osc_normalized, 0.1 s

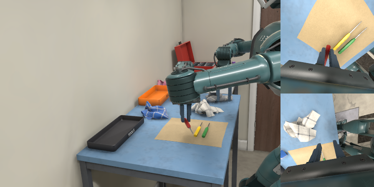R 272 -169 102, -1 1 -100, -100 0 1, 38. L 398 59 79, 1 0 -100, -90 -43 -1, 14. Base. Camera 142 1076 499, 39 -88 -28, -92 -39 -7

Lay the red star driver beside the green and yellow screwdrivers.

[-0.011, -0.033, 0.002, 0.000, 0.000, 0.000, 0.30, -0.058, -0.102, -0.009, 0.000, -0.004, -0.089, 0.82, 0.000, 0.000, 0.000]
